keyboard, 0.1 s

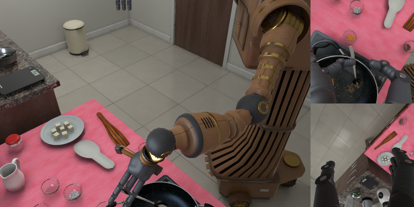R -129 393 1185, 0 100 0, -4 0 -100, 126, tips 0 -75 145, 23 74 147, 0 74 147, -23 74 147. L -85 738 534, -40 90 18, 36 -3 93, 27, tips 0 23 129, 23 -103 129, 0 -21 131, -23 -103 129. Camera 921, -1 63 78, 100 1 0

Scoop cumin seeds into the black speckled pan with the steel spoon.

L> a4 f5 s5 i1 q3 x1
